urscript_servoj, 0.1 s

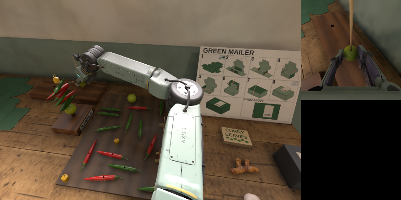R joints 11 96 -84 83 -96 53 15, 811 444 947, 35 61 -71, 87 -49 0, 38. Torso joints 619. Base. Camera 240 12 1358, 75 11 -65, 15 -99 0
servoj([0.1969, 1.6723, -1.4669, 1.4509, -1.6709, 0.9277, 0.2626])
rq_move(174)
set_torso([0.619])
set_base([0.000, 0.000, 0.0000])

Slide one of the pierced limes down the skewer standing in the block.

servoj([0.1947, 1.6657, -1.4746, 1.4490, -1.6739, 0.9259, 0.2615])
rq_move(181)
